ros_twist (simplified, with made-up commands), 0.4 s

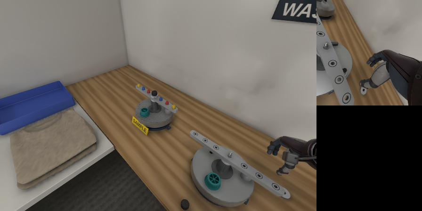R 477 -131 166, 0 1 -100, 97 25 0, 48, tips 12 9 105, 20 70 106, 5 70 105, -8 34 55, -18 33 50. Base. Camera 124 42 539, 66 41 -63, 52 -85 0

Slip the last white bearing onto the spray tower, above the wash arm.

twist: {linear: {x: 0.048, y: -0.156, z: -0.114}, angular: {x: 0.00, y: -0.01, z: 0.68}}
gripper: {position: 0.049}
thumb: {thumb_x: 0.000, thumb_y: 0.000, thumb_z: 0.000}
index: {index_x: 0.000, index_y: 0.000, index_z: 0.000}
middle: {middle_x: 0.000, middle_y: 0.000, middle_z: 0.000}
ring: {ring_x: 0.000, ring_y: 0.000, ring_z: 0.000}
little: {little_x: 0.000, little_y: 0.000, little_z: 0.000}
cmd_vel: {linear: {x: 0.000, y: 0.000}, angular: {z: 0.000}}
